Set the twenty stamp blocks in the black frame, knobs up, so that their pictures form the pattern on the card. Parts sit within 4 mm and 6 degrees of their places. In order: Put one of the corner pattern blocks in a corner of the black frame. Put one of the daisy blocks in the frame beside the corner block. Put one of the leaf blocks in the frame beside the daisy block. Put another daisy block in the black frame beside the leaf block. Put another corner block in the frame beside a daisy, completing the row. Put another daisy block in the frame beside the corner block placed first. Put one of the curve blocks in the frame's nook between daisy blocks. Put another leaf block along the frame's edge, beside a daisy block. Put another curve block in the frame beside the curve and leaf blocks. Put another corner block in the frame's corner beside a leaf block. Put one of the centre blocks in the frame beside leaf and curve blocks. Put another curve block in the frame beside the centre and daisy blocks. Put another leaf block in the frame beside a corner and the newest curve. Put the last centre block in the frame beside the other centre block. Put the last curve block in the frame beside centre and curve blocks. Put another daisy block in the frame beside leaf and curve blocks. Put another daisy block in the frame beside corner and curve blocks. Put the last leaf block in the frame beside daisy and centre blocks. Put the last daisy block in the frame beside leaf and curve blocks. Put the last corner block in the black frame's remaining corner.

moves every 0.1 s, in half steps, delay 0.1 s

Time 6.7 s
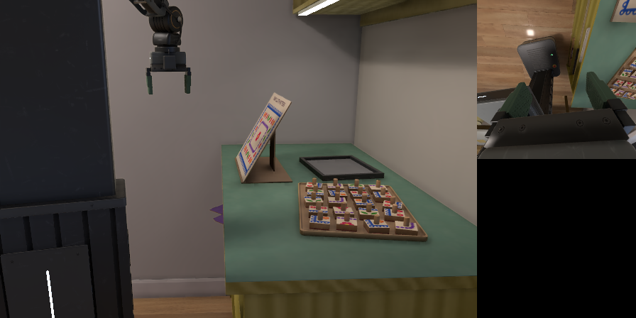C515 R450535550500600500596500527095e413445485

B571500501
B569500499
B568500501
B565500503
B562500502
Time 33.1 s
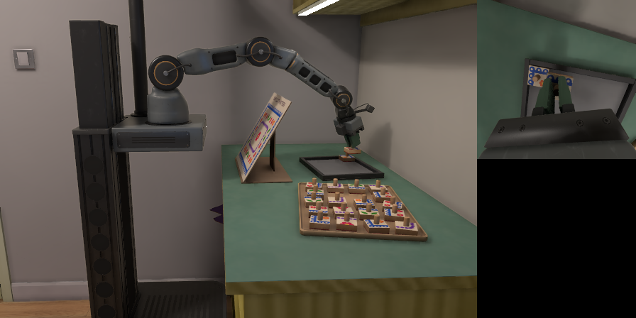C515 R608591629535592519548500412011e516505609

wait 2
R500514500
R500528500
R500534500
R500530500501500497500
R500526500
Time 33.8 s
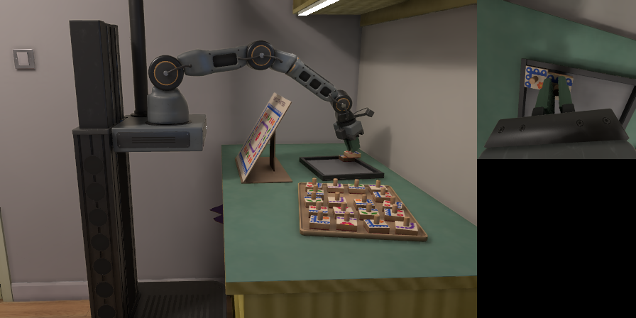C515 R608596629535592519548500412011e517509609

R500522500500500500500
R503514503
R505508509
R502506506
R500504500
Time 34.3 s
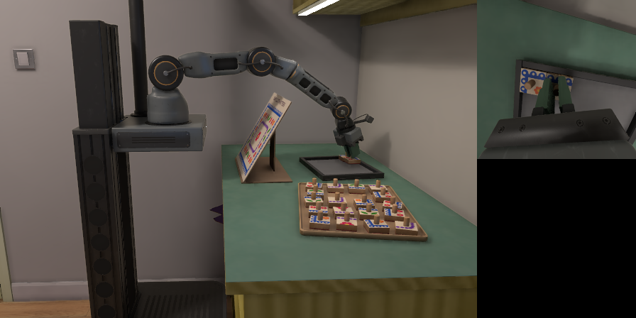C515 R608601630535592519548500412011e518514610

hold
hold
hold
R502500499500500500517
hold
hold
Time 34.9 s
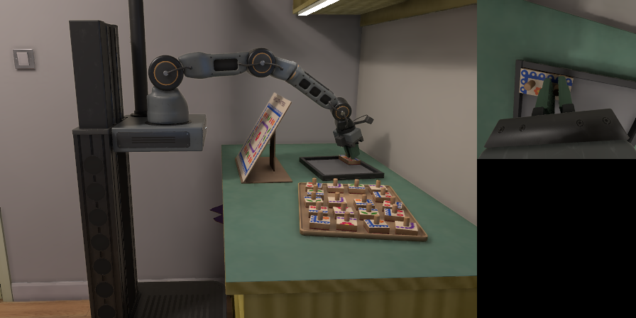C515 R608601630535592520548501412011e518514610

hold
hold
hold
hold
hold
R498492501
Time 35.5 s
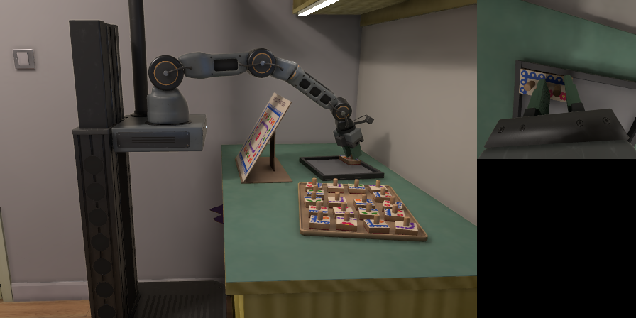C515 R609601630535591520548500412028e518514610

R498476501
R495460491500506500500
R490454476500516500500
R478462455500528500500
R466478429500538500500
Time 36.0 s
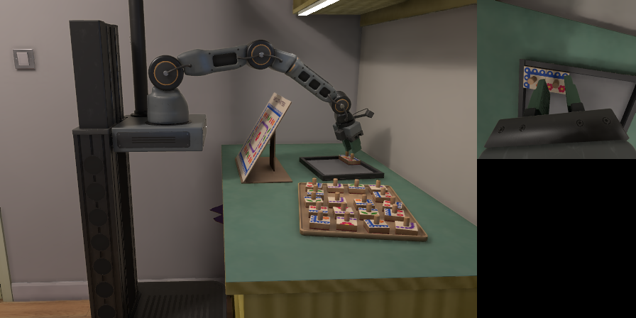C515 R607594628537591518542500409028e516506609

R457494417500546500500
R455500412500554500500
R455500412500558500500
R455500412498558501500
R455500412499558503500
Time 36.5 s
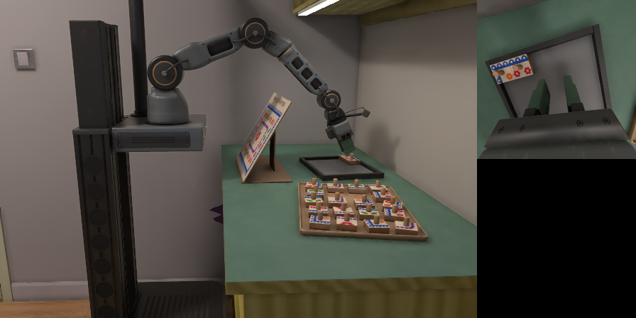C515 R596591606541591500499501400028e512490602

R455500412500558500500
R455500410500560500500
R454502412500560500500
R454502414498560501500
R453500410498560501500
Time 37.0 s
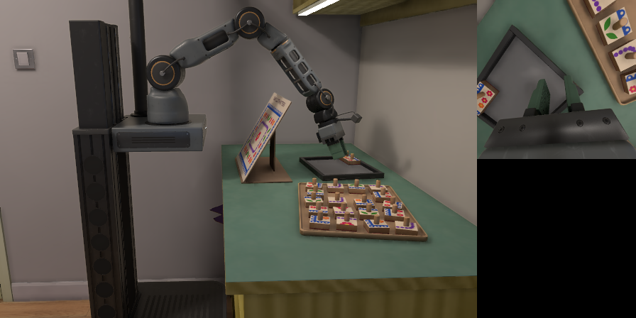C515 R584591582535591479447501415028e509483595

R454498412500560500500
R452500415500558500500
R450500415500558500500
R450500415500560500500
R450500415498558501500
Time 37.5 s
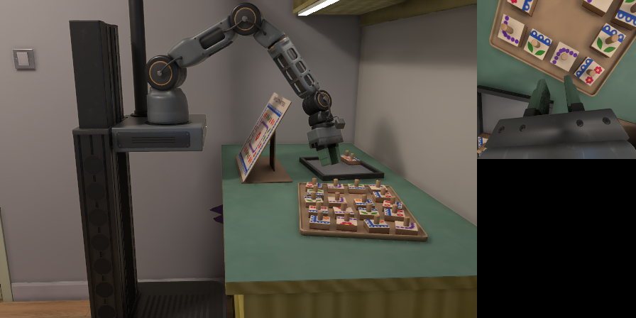C515 R570591558518591464410500456028e507481586

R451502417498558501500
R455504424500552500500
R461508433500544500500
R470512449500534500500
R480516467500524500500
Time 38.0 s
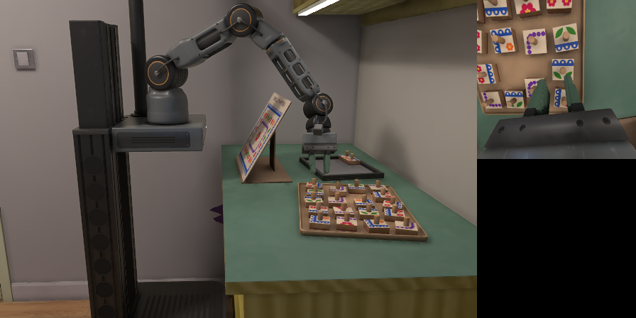C515 R558592537498591460400500506028e505483576

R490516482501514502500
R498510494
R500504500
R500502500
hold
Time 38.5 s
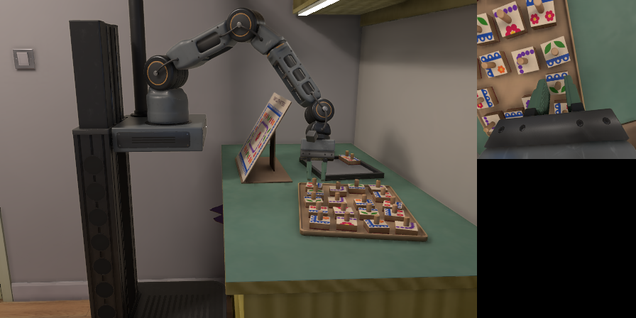C515 R555595532492592461402499518028e506487573

R500500500
hold
R500504500
R501514502
R501522502
R500524500
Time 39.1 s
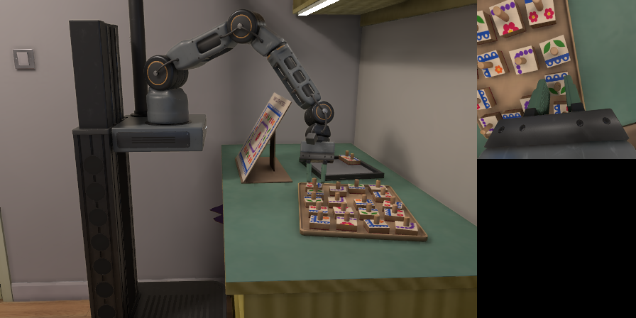C515 R555598532492592461402499518028e506488573

R500522500
R500514500
R500508500
hold
hold
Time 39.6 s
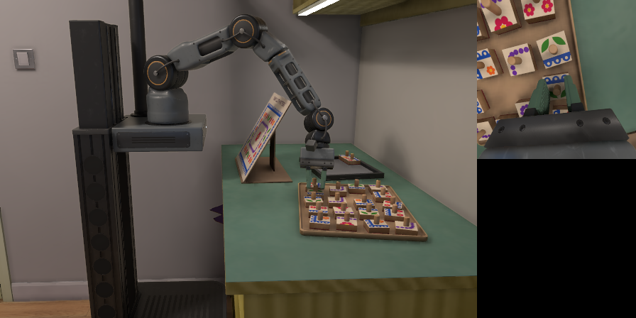C515 R555602532492592460402499518028e508491572

hold
R500500500500500500472
hold
hold
hold
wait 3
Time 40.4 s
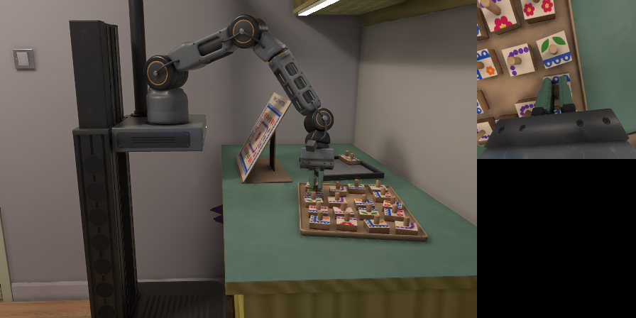C515 R555602532492592460402499518012e508491572

hold
R500488500
R500472500
R501452504500494500500
R508434512500484500500
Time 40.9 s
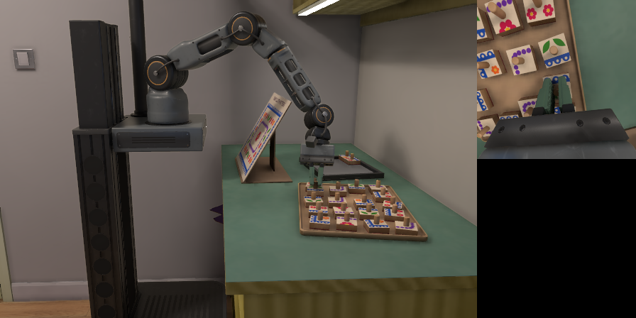C515 R555598532492592460402499518011e507489572

R524438534500472500500
R545464563500460500500
R558488584500450500500
R563496593500444500500
R560498591500442500500
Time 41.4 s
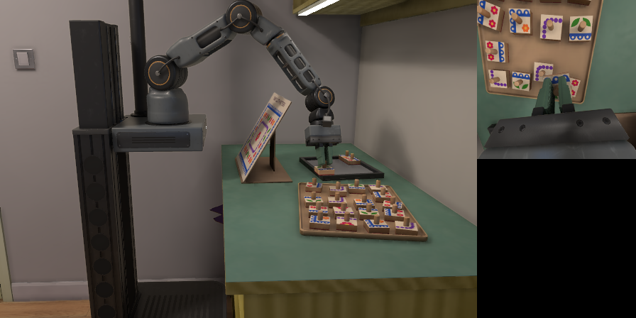C515 R565587547507591460402500482011e505480581

R563500593500438500500
R564502595500438500500
R561500593502440499500
R561498593502438499500
R561500593502440499500
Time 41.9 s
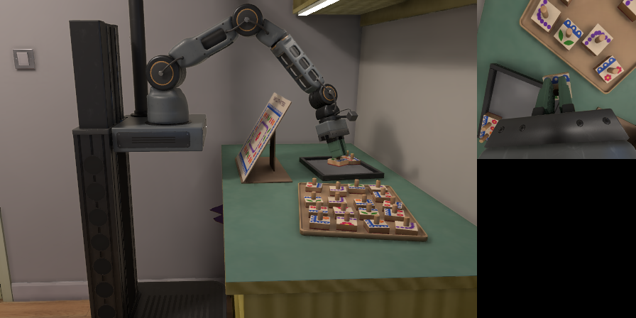C515 R582587573527592471428500431011e508482592

R560502596500440500500
R560500596500438500500
R559498594502438499500
R559500594502438499500
R556502591500444500500
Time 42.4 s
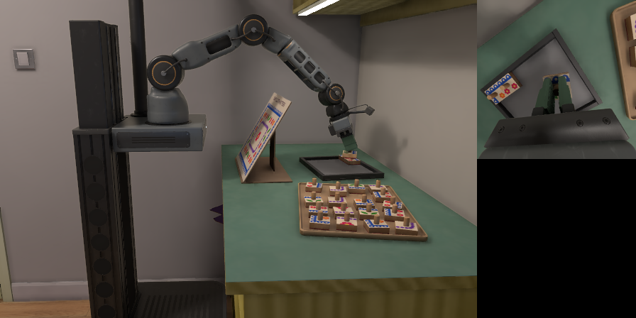C515 R599587599539592491477500403011e511489600

R548504581500452500500
R536508562502462499500
R524512540502474499500
R513512521502486499500
R505510509500494500500
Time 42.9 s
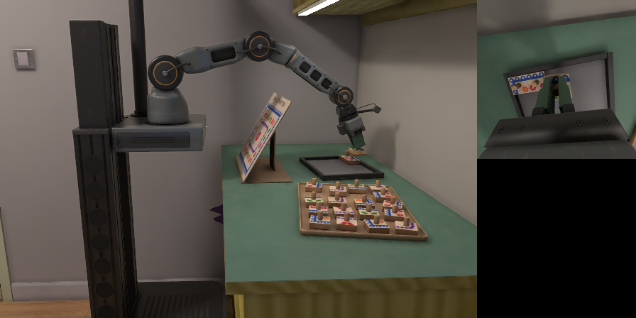C515 R609589616540592506513500401011e516501606

R503506501
hold
hold
hold
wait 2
R500512500
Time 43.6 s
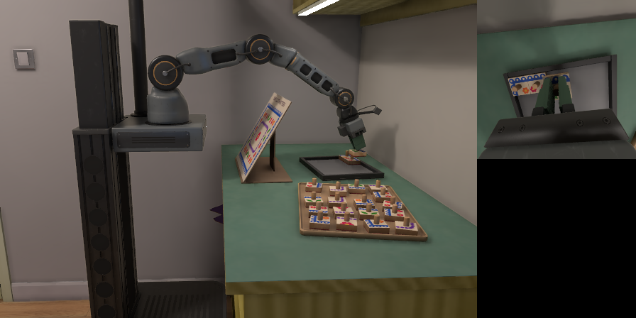C515 R610591617540592506515500401011e516503606

R500526500
R500534500
R500536500
R500528500
R500522500
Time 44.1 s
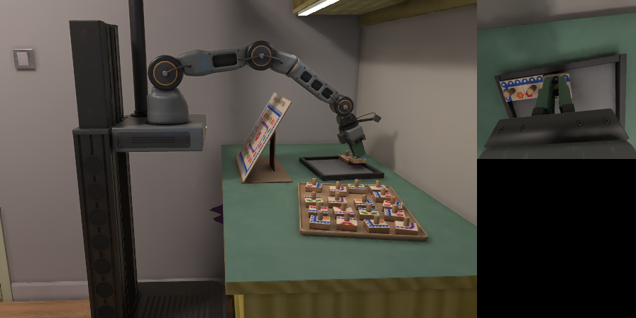C515 R610598617540592506515500401011e517508606

R504514505
R504510507
R502504506
R500504500
hold
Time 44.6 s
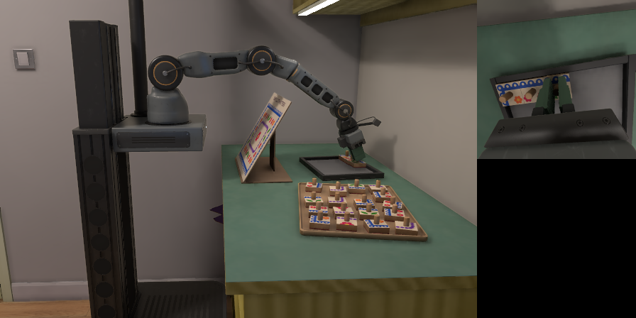C515 R610601618540592506515500401011e518512607

hold
hold
R500500500500500500517
hold
hold
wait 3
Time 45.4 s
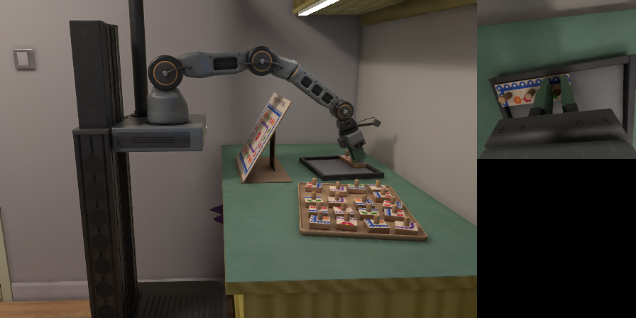C515 R610601618540592506515500401022e518512607

hold
hold
R500496500
R500482500
R499464496
R489454479501502497500
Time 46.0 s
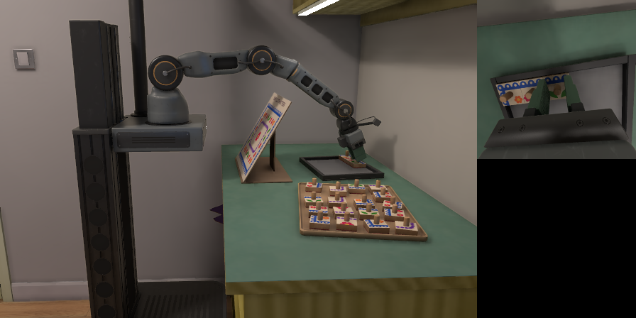C515 R610600618540592506515500401028e518511607

R479456456
R466472431499502498500
R458490413499502498500
R453498404501502497500
R453500404501502497500
